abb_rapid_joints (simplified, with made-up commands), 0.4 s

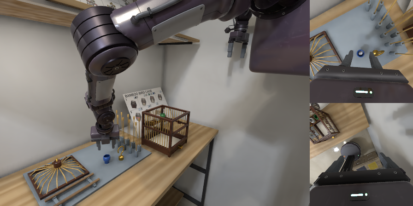R joints -17 139 23 111 -68 42 138, 439 -312 528, 0 0 -100, 0 -100 0, 110. L joints 35 59 -67 71 -32 -9 73, 531 410 98, 40 -9 -91, -23 -97 0, 50. Torso joints 945. Base. Camera -112 544 487, 83 -50 -27, -51 -86 4
T_ROB_R: MoveAbsJ [-17.1,138.8,23.4,111.2,-67.9,41.5,137.6], v10, fine, tool0;
T_ROB_R: g_MoveTo 110.0;
T_ROB_L: MoveAbsJ [35.4,59.2,-66.8,70.8,-32.4,-8.9,72.9], v10, fine, tool0;
T_ROB_L: g_MoveTo 49.8;
Set_torso [944.8];
Set_base [0.0,0.0,0.0];

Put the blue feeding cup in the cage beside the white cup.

T_ROB_L: MoveAbsJ [34.1,53.7,-67.7,62.3,-28.9,-6.7,69.9], v100, fine, tool0;
Set_base [0.0,0.1,0.0];
